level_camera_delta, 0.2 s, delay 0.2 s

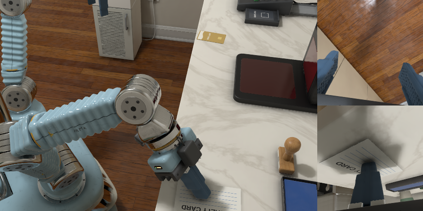R 84 581 360, 53 78 -33, 54 -1 84, 0. L -224 623 1169, 0 100 0, -55 0 84, 94. Camera 1501, 0 70 72, 100 0 0

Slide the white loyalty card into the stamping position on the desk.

R495505494500501502501 L500500500500500500500
